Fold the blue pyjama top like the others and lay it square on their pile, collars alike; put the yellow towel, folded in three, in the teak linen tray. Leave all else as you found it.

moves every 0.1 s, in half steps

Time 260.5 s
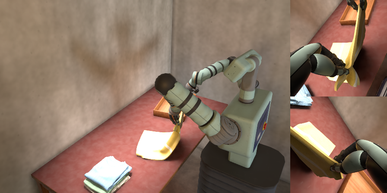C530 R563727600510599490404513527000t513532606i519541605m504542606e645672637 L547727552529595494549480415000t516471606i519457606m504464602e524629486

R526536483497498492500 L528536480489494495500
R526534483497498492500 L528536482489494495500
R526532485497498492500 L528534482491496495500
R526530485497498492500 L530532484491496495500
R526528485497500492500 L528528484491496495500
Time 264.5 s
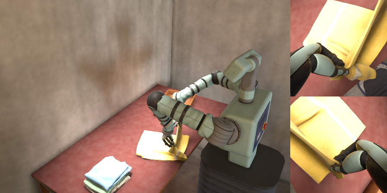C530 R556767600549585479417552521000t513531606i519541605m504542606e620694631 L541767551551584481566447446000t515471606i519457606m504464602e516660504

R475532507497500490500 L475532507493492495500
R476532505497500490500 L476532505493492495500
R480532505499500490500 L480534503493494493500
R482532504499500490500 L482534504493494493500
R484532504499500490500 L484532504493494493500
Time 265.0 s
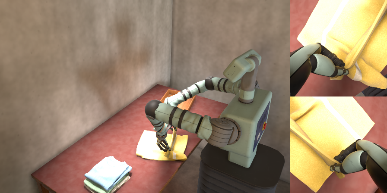C530 R550777602558578477424562519000t513531606i519541605m504542606e610701624 L534777553558578478565439454000t515471606i519457606m504464602e514672504

R486530504499500492500 L486530502493494493500
R488526504499500492500 L488526502493496495500
R492522501499500494500 L490522501495496495500
R496512501 L496512501
R500500500500500500500
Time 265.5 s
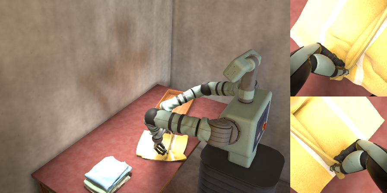C530 R547784603563574475428567518000t513531606i519541605m504542606e604706617 L531784554564573477563433461000t515471606i519457606m504464602e513682503

hold
hold
R502498498
hold
L500498498
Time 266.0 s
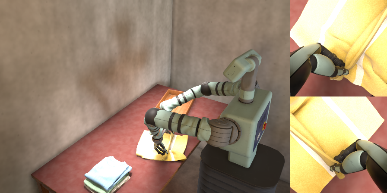C530 R547784603563574475428567518000t513531606i519541605m504542606e604706617 L531784554563574477563433460000t515471606i519457606m504464602e513682503

L500498500
hold
L502496498
hold
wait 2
Lt499477491i498513494m500499500
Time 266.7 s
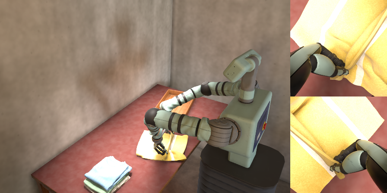C530 R547784603563574475428567518000t513531606i519541605m504542606e604706617 L531784554563574477563433460000t515471606i518457606m504464602e513682503

Lt498489495i499502498m500491502
Lt498503498i500490500m500483503
Lt498509498i502491499m500480503
Lt498512499i501488499m500481503
Li500490498m500486501
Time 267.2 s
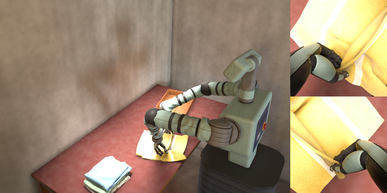C530 R547784603563574475428567518000t513531606i519541605m504542606e604706617 L531784554563574477563433460021t513478604i518444605m504443605e513682503

Lt500504500i500491499m500490500
Li500498500m500499500
Lt500499500i500502501m500503500
Lm500505500
L499498496
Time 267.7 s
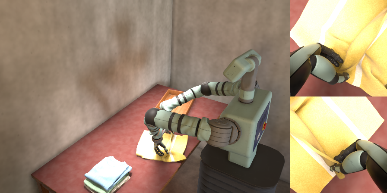C530 R547784603563574475428567518000t513531606i519541605m504542606e604706617 L531784554563574477563433460026t513479604i518441605m504441605e513682503

L499498490498498502500
L498500486496494502500
L498500482494494503500
L497500480494494503500
L496500484496494502500
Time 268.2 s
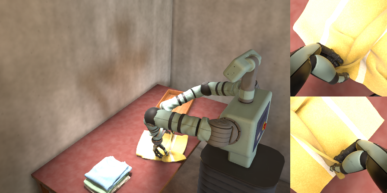C530 R547784603563574475428567518000t513531606i519541605m504542606e604706617 L530785550563574477566433466024t513479604i518442605m504442605e513680503

L499498490
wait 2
L502498498
hold
Lt500497500i500505500m500504500
hold
Lt500497500i500505500m500504500
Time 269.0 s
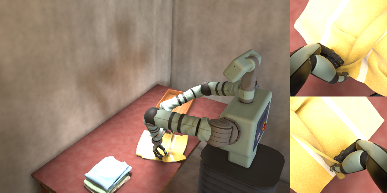C530 R547784603563574475428567518000t513531606i519541605m504542606e604706617 L529785549563574477567433467020t513477604i518445605m504445605e513680503

Lt500497500i500505500m500505500
Lt500497500i500505500
Lt500497500i500505500m500505500
Lt500496500i500506500m500505500
Lt500496500i500506500m500505500
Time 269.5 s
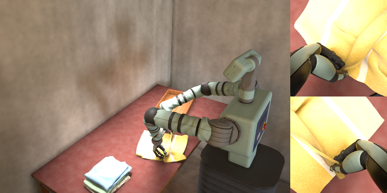C530 R547784603563574475428567518000t513531606i519541605m504542606e604706617 L529785549563574477567433467009t513473604i518452606m504451605e513680503

Lt500496500i500506500m500505500
Lt500496500i500506499m500505500
Lt500496500i500506498m500505500
Lt500495500i500506498m500505500
Lt500494500m500505500
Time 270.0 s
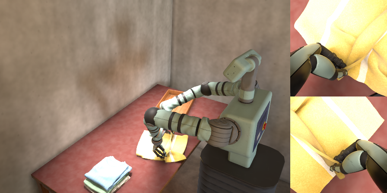C530 R547784603563574475428567518000t513531606i519541605m504542606e604706617 L529785549563574477567433467001t513471605i518457606m504457606e513680503

Lt500495499i499503499m500501499
Lt501488496i498508497m500504498
Lt502481493i498512495m501507496
Lt502479492i498514494
hold
Li496511495
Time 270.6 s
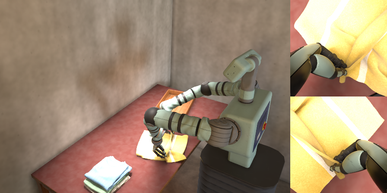C530 R547784603563574475428567518000t513531606i519541605m504542606e604706617 L529785549563574477567433467000t511469605i519459605m505460606e513680503

hold
hold
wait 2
R510482497502500504500 L507482495502502502500
R515468494503500508500 L515466494505506505500
R521460491504500512500 L521458493507508507500e507450507
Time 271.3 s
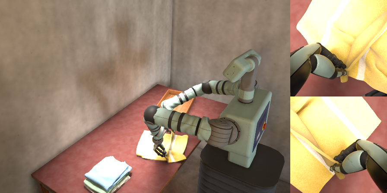C530 R548781602560576476426565519000t513531606i519541605m504542606e607704621 L531782549561576477567435464000t511469605i517459605m505460606e513676503

R525456491504500512500 L525454493507508507500
R529452490502500514500 L529452490509510507500
R531450490502500514500 L533452488509510507500e503452492
R535450487504500514500e522484517 L535450487509510507500e500460486
R536452485504500514500e546468526 L537450487509510507500e500462488
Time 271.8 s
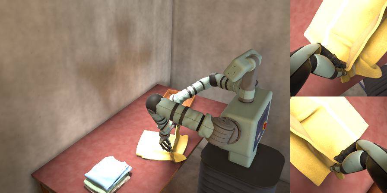C530 R555770601550584479419554521000t513531606i519541605m504542606e619696630 L537771547554581479568443454000t511469605i517459605m505460606e515661502

R540456485502500514500 L540456485507512505500e510460497
R544460484502500512500 L544460484504512503500e512464500
R545460486504500512500 L544462484502510504500e512472502
R546464484503500510500 L546466484502510504500
R548468482501500510500 L546468482502510504500
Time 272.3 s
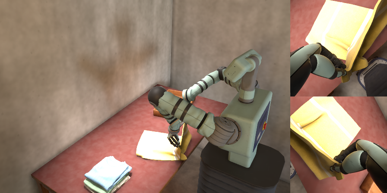C530 R566759597539590482412542522000t513531606i519541605m504542606e633687635 L548760544547585478566449444000t511469605i517459605m505460606e518651502

R548472482501500510500 L548472482502510504500
R544474484501500508500 L546476482502508502500i499513494
R542478484501500506500 L544478484502506502500
R540482485503500506500 L540484485502506502500
R538486485502500504500 L536488485
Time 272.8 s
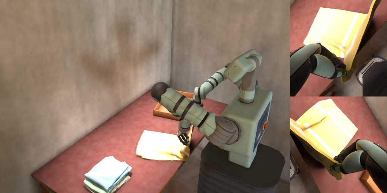C530 R578753593531594483409534523000t513532606i519541605m504542606e645683637 L561753540543588477563453438000t511469605i517458605m505460606e521647504

R534488485500500502500 L534490485500504500500
R527490488500500502500 L529492488
R515494492 L515494492
hold
hold
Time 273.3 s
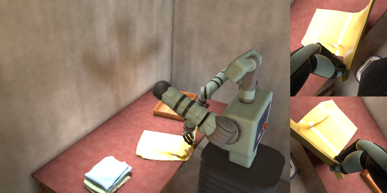C530 R585751591528595484408531524000t513532606i519541605m504542606e650682637 L568751537542588476562453437000t511469605i517458605m505460606e522647506

L500498498
hold
hold
hold
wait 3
R496486499500500502500 L496488499502500500500
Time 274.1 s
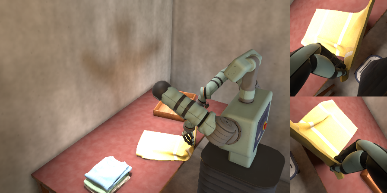C530 R585751591528595484408531523000t513532606i519541605m504542606e650682637 L568752538542588476562453437000t511469605i517458605m505460606e522647506

R490476501501500504500 L488476500502500502500
R484468502501500506500 L484468502502500504500
R482464502503500506500 L482466502504500503500
R478460505503500506500 L478462503504500503500
R474458505501502506500 L474456505504500503500
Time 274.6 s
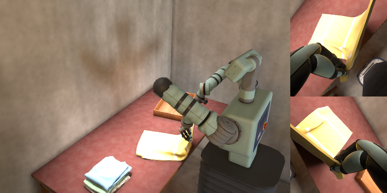C530 R580743592524596485407527524000t513532606i519541605m504542606e650677637 L563744539540589479563457435000t511469605i517458605m505460606e523639500

R471454508503502508500 L471452508507500505500e512456466
R469450508503502510500 L469452506507500507500
R469448508503500510500 L469448508507502507500
R465446511503500510500 L467446508507500509500
R461446511503502510500 L463446509509500509500
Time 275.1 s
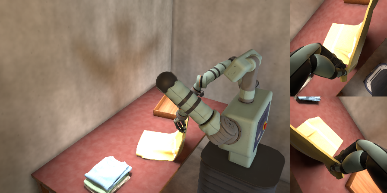C530 R571730595516598487405518525000t513532606i519541605m504542606e647672637 L554730542534593485565465433000t511469605i517458605m505460606e526628489

R461446509503502510500 L463446509509500509500
R461446509504500512500 L461448509509498509500
R459448511504500512500 L461448509511498511500
R461450511503502510500 L463450509511498511500
R463452511505502509500 L465454509509498511500
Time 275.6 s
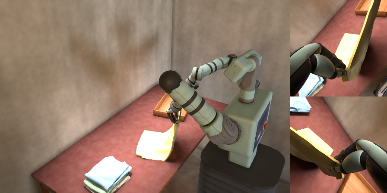C530 R560717599507599489404510527000t513532606i519541605m504542606e643667636 L543718545526596493568477431000t511469605i517458605m505460606e528622477

R465458509505500509500 L467458508509498511500
R467462508505500509500 L471460508509498509500
R471466508503500508500 L473464508507498507500
R477470507503500506500 L478472505507498507500
R488482504 L488482502
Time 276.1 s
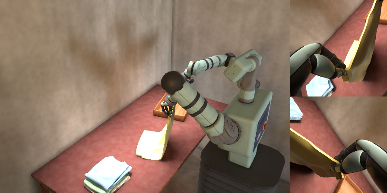C530 R550706602499600493404501527000t513532606i519541605m504542606e638664635 L534707548518598502571489431000t511469605i517458605m505460606e530619470

R498492498
hold
hold
hold
hold
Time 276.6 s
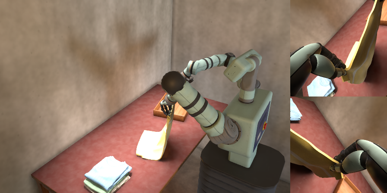C530 R550706602499600493404501527000t513532606i519541605m504542606e638664635 L533706548517598503571489431000t511469605i517458605m505460606e530619470

L502498498
hold
hold
hold
hold
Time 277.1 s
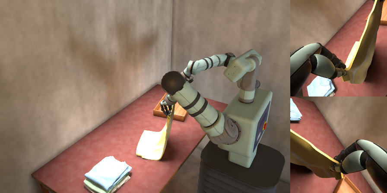C530 R550706602499600493404501527000t513532606i519541605m504542606e638664635 L533706548517598503571489431000t511469605i517458605m505460606e530619470

hold
hold
hold
hold
hold
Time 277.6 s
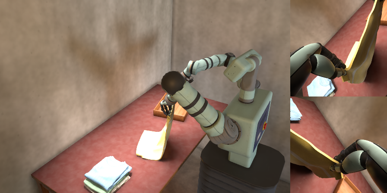C530 R550706602499600493404501527000t513532606i519541605m504542606e638664635 L533706548517598503571489431000t511469605i517458605m505460606e530619470

hold
hold
hold
R507506495 L507506493498500498500
R513514492498500498500 L515516490498500496500e502500512
R517520490497498494500 L519520488495500495500
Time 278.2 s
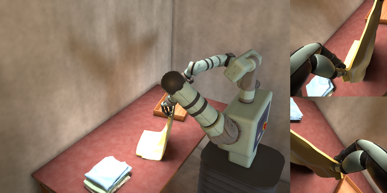C530 R550707601499600493404501527000t513532606i519541605m504542606e639665635 L534708547518598502571488431000t511469605i517458605m505460606e530619471

R521524489497498494500 L523524487493500495500
R523526489497498494500 L524528485493500495500
R525530489497498492500 L526530485493500493500
R528534486497498492500 L528534484493500491500
R530536486497498492500 L530538482493500491500
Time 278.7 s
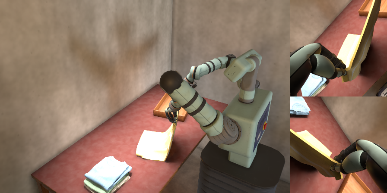C530 R556715599505599490404508525000t513532606i519541605m504542606e641668636 L541716544524597496570479432000t511469605i517458605m505460606e528622476

R532538484497498490500 L532540482493500493500
R532540486497500490500 L532540484491500493500
R534542485497500490500 L534542483491500491500
R534542485497500492500 L534544483493500491500
R535542487499500492500 L534544483493500491500
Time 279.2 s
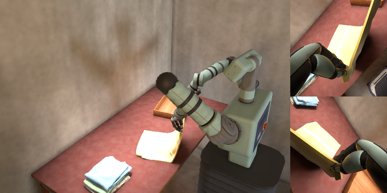C530 R566727595513598488404516524000t513532606i519541605m504542606e644672637 L550728540532594488568469434000t511469605i517458605m505460606e525628485

R535542487499500490500 L534544485493500493500
R535542487497500490500 L535544487493500493500
R535542487497500490500 L535542487493500493500
R533538490499500492500 L533538490495500493500
R531536490499498492500 L529536492495500495500
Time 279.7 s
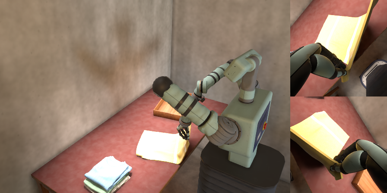C530 R576741592522596486406525524000t513532606i519541605m504542606e647677637 L560742537539590482566459437000t511469605i517459605m505460606e522638496

R529534490497500492500 L527534492495500495500e498532534
R527528492497500494500 L525532493495500495500
R523524493499500496500 L521526493498500496500
R519522493499500496500 L517522494498500496500
R511510494 L509512495
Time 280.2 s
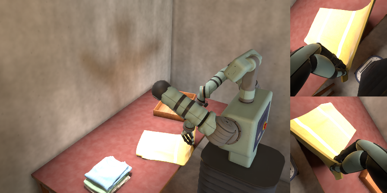C530 R583750591527595484408530523000t513532606i519541605m504542606e649682637 L567750536543588478564453439000t511469605i517459605m505460606e521646504

R503500496500500498500 L503502496
hold
hold
hold
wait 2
R500498498
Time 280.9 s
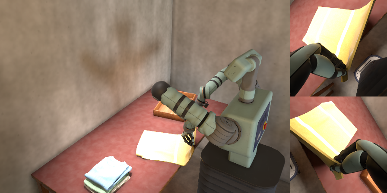C530 R584750591528595484408531523000t513532606i519541605m504542606e649682637 L567751536543587478564453439000t511469605i517459605m505460606e521647504

hold
hold
R500496498
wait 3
R504504503500498500500 L506504503
R507510509500498498500 L511510511498498498500
R508512513499498496500 L512514515498496498500
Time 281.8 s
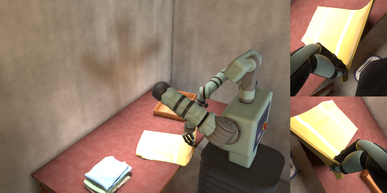C530 R584751592529594484408532523000t513532606i519541605m504542606e650682637 L568752537543587478564453439000t511469605i517459605m505460606e522648506

R506514515499496496500 L512516515500496498500
R504518516499496496500 L510516513500496498500
R500518512499498496500 L507518511498496498500
R493518509499498494500 L501518506498494498500
R487518506499498494500 L494518503500494498500
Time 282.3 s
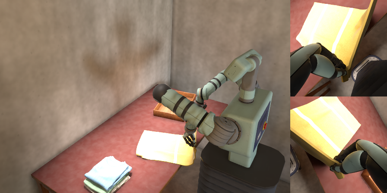C530 R584757596534593484409537519000t513532606i519541605m504542606e650684637 L570758541546586477566450443000t511469605i517459605m505460605e522654511

R478518505499498494500 L484518502500494498500
R472518506499498492500 L474520503500494498500
R467518506499498492500 L466520504500494498500
R463518507499500492500 L461520507500494498500
R462520505499500490500 L459520507500494498500
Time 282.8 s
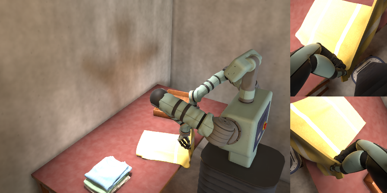C530 R577762598540590483411543518000t513532606i519541605m504542606e641689636 L564763543549585479567448447000t511469605i517459605m505460605e519659509

R462522505499500490500 L459522507498492498500
R463524507499500492500 L463524507498492498500
R463528507499500492500 L465528507498492496500
R465528507499500490500 L463528507495492495500
R465528509499500490500 L463528507495494495500
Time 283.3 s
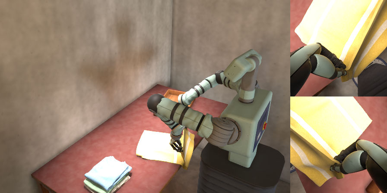C530 R566771601550584481417553516000t513532606i519541605m504542606e627695633 L552772546554582480569444455000t511469605i517459605m505460605e516665506

R465528509499500492500 L465528507495494495500
R465528507499500492500 L467528506495492495500
R467526506499500492500 L469526506495494495500
R469522506499500492500 L469522506495494495500
R472518506499500492500 L471520506495494495500
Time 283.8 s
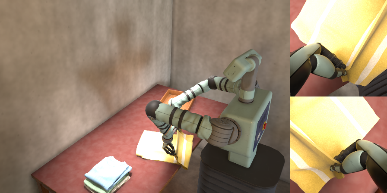C530 R557778603557580479422560515000t513532606i519541605m504542606e615701626 L543779548559578480568438461000t511469605i517459605m505460605e514673504

R474518505501500492500 L472518506495496495500
R474516505501500492500 L474516505497496494500
R476514505499500494500 L478514503497496494500
R478512503499500494500 L480514503497496494500
R482512504499498494500 L480512505497498494500
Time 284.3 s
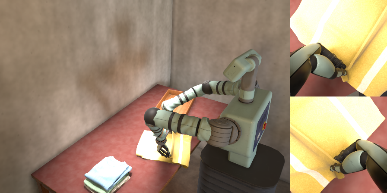C530 R549784605564574478428567515000t513532606i519541605m504542606e606705619 L536785549565573479565432467000t511469605i517459605m505460605e512681502

R484510504499498496500 L484508504498498496500
R488506502499500496500 L488508502498498496500
R494502501 L492502499
R498498498502500500500 L500498498
R502496498
